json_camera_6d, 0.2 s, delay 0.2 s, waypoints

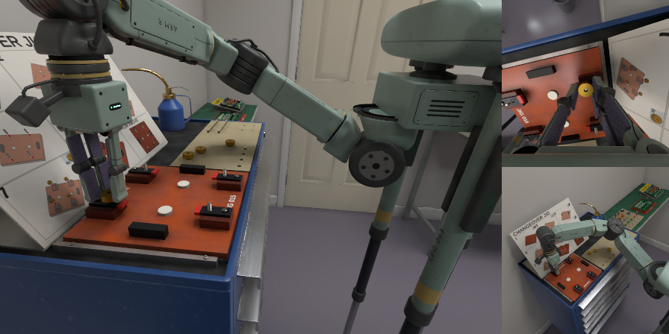R -207 29 384, -2 90 43, -95 -16 28, 23. Base. Camera 260, 3 -90 -43
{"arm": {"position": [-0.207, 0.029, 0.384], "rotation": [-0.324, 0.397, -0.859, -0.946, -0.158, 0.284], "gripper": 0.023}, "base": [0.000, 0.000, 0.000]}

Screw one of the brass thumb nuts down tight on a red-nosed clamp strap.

{"arm": {"position": [-0.208, 0.028, 0.385], "rotation": [-0.969, 0.082, -0.232, -0.245, -0.418, 0.875], "gripper": 0.014}, "base": [0.000, 0.000, 0.000]}
